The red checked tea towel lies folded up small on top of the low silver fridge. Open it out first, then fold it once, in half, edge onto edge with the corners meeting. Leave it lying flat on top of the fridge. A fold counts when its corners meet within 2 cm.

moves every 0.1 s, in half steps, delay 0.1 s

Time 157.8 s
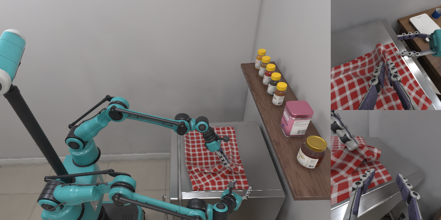C540 R569778420554540574580500441065e434718386 L556765447547582467470480407008e422687479

R468498517500488500500
L498496500
hold
hold
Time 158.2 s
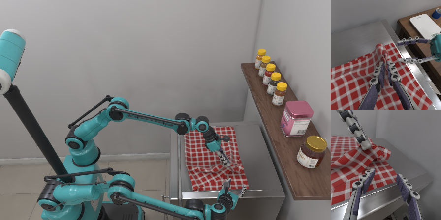C540 R564779422550540577584500446065e434716386 L556765447547582467470480407008e422687479

hold
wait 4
R493494507498516502500 L498492502
R487490513496530504500 L498486504
R480486520496540504500 L495482506
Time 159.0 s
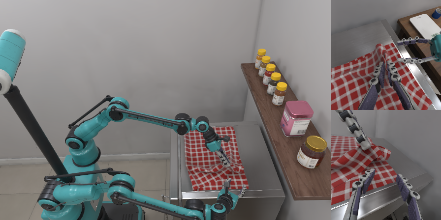C540 R564779422551541576583500444065e433714386 L556765447547582467470480407008e422687479

R480484518498544502500 L493482507
R482486516500546498500 L495484506
R483488514502542496500 L498486504
R487490513500528496500 L498488502
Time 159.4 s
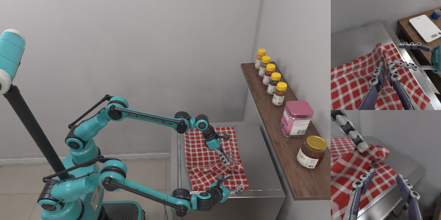C540 R561777426569542559565500424065e427698393 L556762448547582467470480407008e422686479

R491494505500514498500
hold
hold
hold
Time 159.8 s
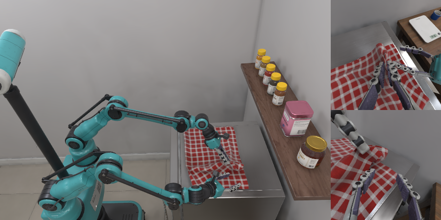C540 R559776427576541550555500416065e425694396 L556761448547582467470480407008e421686479

R497498508
R498502516
R502502520498500502500
R508500521
